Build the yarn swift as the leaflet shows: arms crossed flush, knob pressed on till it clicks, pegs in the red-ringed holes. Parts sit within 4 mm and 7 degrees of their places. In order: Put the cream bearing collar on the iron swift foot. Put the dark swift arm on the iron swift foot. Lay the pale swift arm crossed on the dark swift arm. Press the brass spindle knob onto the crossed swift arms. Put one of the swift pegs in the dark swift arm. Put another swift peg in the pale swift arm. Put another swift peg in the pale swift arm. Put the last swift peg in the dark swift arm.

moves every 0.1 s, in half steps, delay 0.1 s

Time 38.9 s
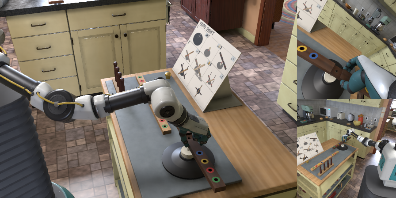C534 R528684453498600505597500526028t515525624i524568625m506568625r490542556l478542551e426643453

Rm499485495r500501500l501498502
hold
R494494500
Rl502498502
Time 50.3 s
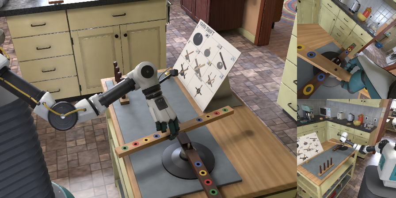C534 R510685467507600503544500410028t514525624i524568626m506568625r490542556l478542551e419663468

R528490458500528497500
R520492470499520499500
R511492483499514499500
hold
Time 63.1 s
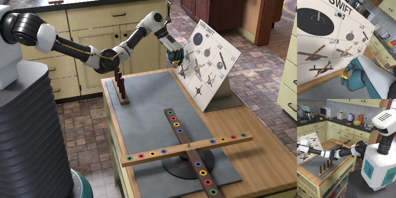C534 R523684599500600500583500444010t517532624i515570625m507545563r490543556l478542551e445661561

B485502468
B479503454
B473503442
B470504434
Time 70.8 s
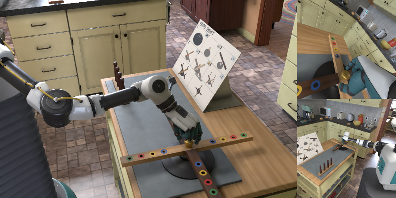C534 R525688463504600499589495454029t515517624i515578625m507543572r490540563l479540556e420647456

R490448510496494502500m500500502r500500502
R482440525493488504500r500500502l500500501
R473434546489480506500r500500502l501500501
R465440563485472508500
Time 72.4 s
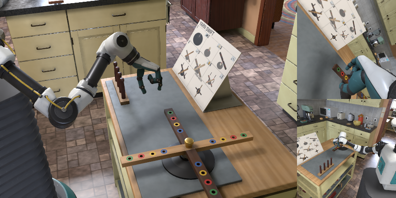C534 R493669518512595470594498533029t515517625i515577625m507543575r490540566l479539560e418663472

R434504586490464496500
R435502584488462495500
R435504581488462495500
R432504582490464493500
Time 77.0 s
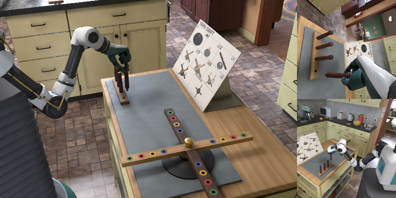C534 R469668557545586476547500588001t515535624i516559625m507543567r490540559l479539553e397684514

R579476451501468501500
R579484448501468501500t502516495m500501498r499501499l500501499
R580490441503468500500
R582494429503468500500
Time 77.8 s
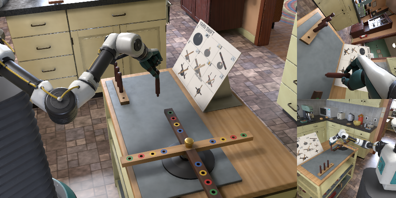C534 R502664532550587497504501600002t515535624i516559625m507545563r490542556l478542551e423645459

R549504395501468499500
R533504400501472499500
R520502417500476500500
R509500437500482500500
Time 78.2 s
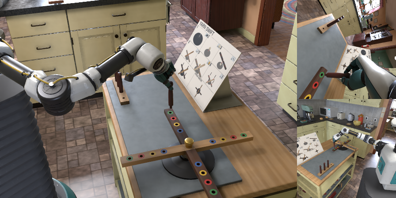C534 R513665511549586509483500599002t515535624i516559625m507545563r490542556l478542551e423631451

R503500465500488500500
R498498485
hold
hold
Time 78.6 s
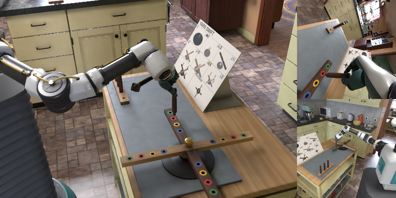C534 R515666502548586514474499596002t515535624i516559625m507545563r490542556l478542551e424630452

hold
Rr500501500l501499502
hold
hold
Rl501499501
hold
Rl501499501
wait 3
R496506499503500503500
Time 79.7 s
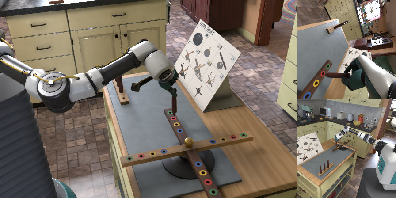C534 R515666502548586514474499597002t515535624i516559625m507545563r490543557l479540553e424630452

R494514497506500503500
R496522499
R496522499501500501500
R494526500
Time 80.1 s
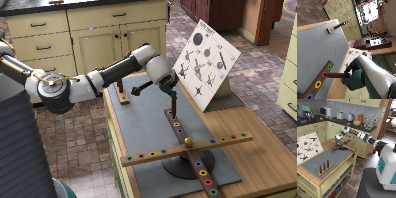C534 R515669502547587516474497596002t515535624i516559625m507545563r490543557l479540553e424631452

R493524499
R493514499
R494502500
hold
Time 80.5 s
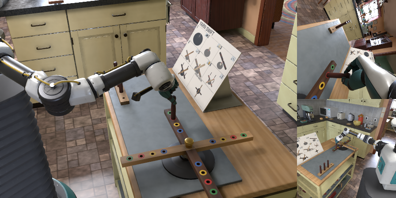C534 R514674502547587516474496596002t515535624i516559625m507545563r490543557l479540553e424633452

hold
Rt501508498i501492498l500499501
Rt501500500i500499500l500500501
Rt500498500i500502500l500501500
Rt500496500i500504500l500501500
Rt500490500i500510500m500500502r500499502l500500501
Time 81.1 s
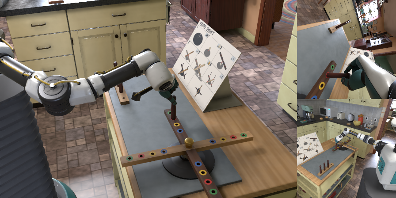C534 R514674502547587516474496596005t515533624i515561626m507545563r490543557l479540553e424633452

Rt500490500i499510500m500498506r500498504
Ri499507500m500499505r500499503l500500502
Rt500497500i500502500m500498508r500497504l500500502
Rm500500506r500499505
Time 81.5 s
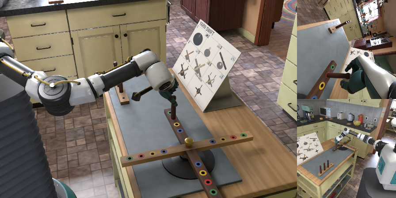C534 R514674502547587516474496596019t515523624i515571626m507544567r490541560l478540555e424633452

Rm500500502l500500502
R494488500m499500502r500501503
R490476499r500500502l501500502
R487462499m500500502
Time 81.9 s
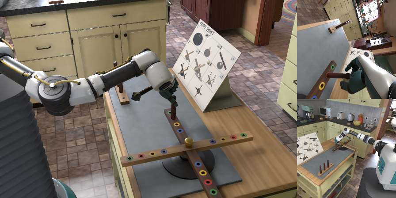C534 R514674502547587516474496596020t515523624i515571626m507544572r490540564l478540557e424633452

R485452502500498500500
R477446516500492500500l500500501
R466442539499482499500m500500501
R455450562499478499500
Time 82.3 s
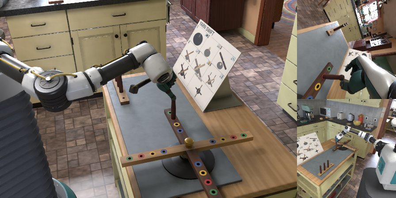C534 R512666503546587517472496596019t515523624i515571626m507543574r490540566l479540558e423626449

R442470580499476499500l500499501
R434492589500478500500
R429506590500478500500
R428514589500480500500
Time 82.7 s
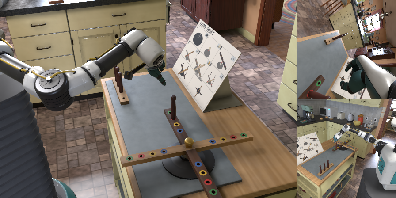C534 R502659518544587523457498590019t515523624i515571626m506543574r490540566l478539559e424627450

R428516589500480500500
R429518587500480500500
R429520587500478500500
R428522589499478499500
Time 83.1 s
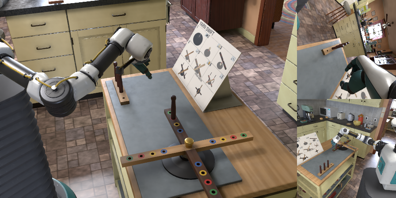C534 R488663536540587528445498584019t515523624i515571626m506543574r490540566l478539560e424637455

R427520587499478499500
R426520585500480500500
R426522585500480500500
R431522580499480499500
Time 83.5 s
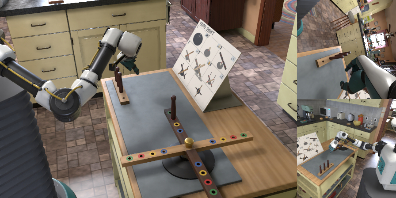C534 R474668554536587534433499574019t515523624i515571626m506543574r490540566l478539560e423654469

R436520574499482499500
R445514561500484500500
R458510545500488500500
R474504525
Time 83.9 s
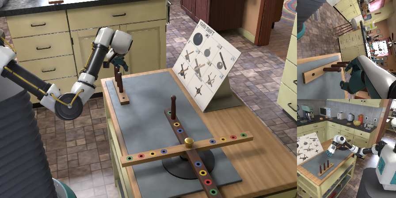C534 R461673569532587537424500565019t515523624i515571626m506543574r490540566l478539560e419668487

R488502510
hold
hold
R497496500
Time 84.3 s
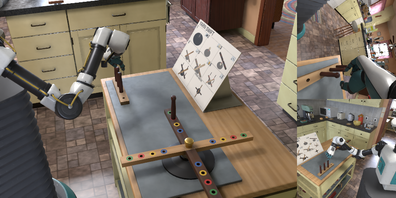C534 R458674572531587538423500563019t515523624i515571626m506543574r490540566l478539560e417670492

R497498500500498500500
R497508500
R497520500
R497534500
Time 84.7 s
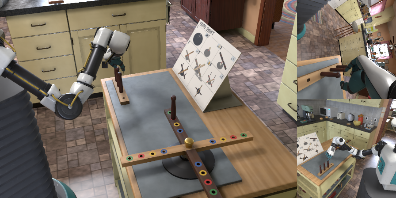C534 R458675572531587538422500563019t515523624i515571626m506543574r490540566l478539560e417670492

R497542500
R497540500
R496530502
R497514500
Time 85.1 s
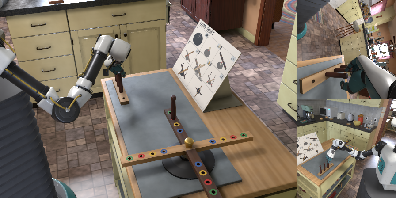C534 R458683572530587538422500563019t515523624i515571626m506543574r490540566l478539560e414673491

hold
R497496500
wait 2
Rt500505500i499494500
hold
Ri500494500
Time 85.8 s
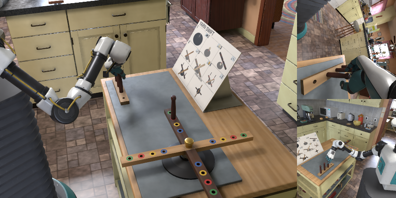C534 R458685572531587538422500563018t515523624i515570626m506543574r490540566l478539560e413674491

Rt500504500i501493500
Rt500504500i501493500
Rt500504500i501493500
Rt500504500i501493500
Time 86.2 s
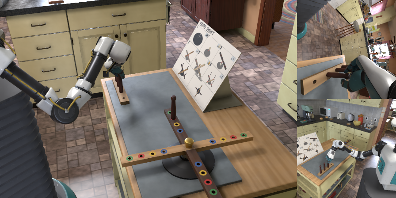C534 R458685572531587538422500563008t515529624i516561626m506543574r490540566l478539560e413674491

Rt500504500
Rt501505498i501493497m500500499
Rt501512496i502487494m500500497r500500498l501500498
Rt502517494i503483492r500500497
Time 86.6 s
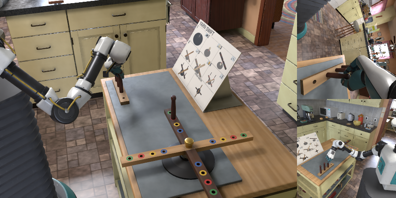C534 R458685572531587538422500563005t515531625i516558626m506543574r490540566l478539560e413674491

Ri503484494m500500497l501501497
R497490500t502517494m500500497r500500497
R497476500m500500497r500500497l501500497
R499462501500502500500t501516495m500500497r500500497l500500498
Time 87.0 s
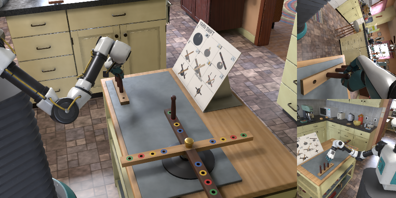C534 R458685572530587538422500563003t516532624i517557625m506543571r490540563l479540557e413674491

R500454503
R508448512500508500500i501483493m500500497r500500497l500500498
R518438528500514500500
R528440543500520500500t503516495m500500497r500501498l500501498
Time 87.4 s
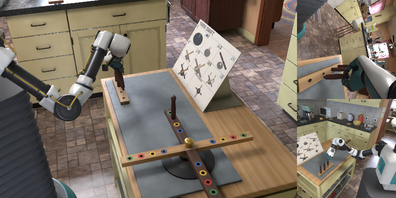C534 R459677573531587538424499565003t514532624i517557626m507543567r491540560l479540554e416672493

R536448553499522499500
R534460551499520499500
R527470542500514500500m500501498r499501499l500501499
R516480523500510500500
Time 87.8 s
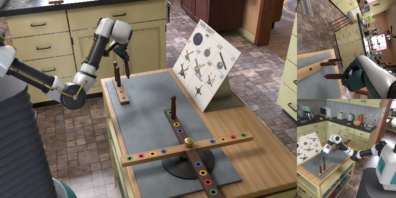C534 R466667583536587533433500574003t514532624i516557625m507544565r491540558l479541552e418668510

hold
R499494501t504516495m500501499r500501499l500501499
hold
hold
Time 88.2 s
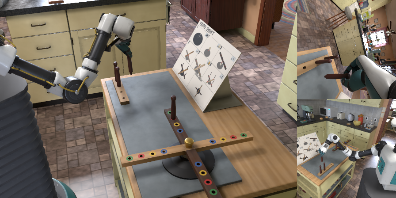C534 R469665585537588531437499577003t515532624i516557625m507545563r490541557l478542552e418667515

Rr500502499
hold
Rt502513496i503486495 B499497493
Rt501508498i501491497 B498493482
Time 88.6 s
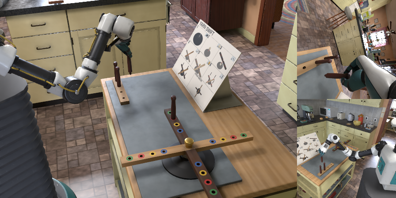C534 R469665586537588531437500577004t516532624i516557625m507545563r490543556l478542551e418667515

R498496496501500499500t501506499i501493498 B497488469
Rm500500501r500500501 B495483456
Rt501507498 B493479446
B492476438
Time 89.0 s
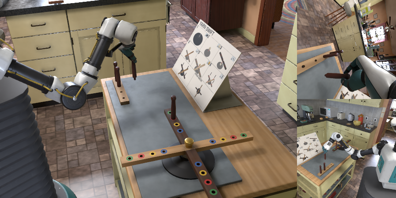C534 R476665568540587528444500583005t516531624i516557626m507545563r490543556l478542551e419667501

B492474431
B491473427
B490472425
B490472425
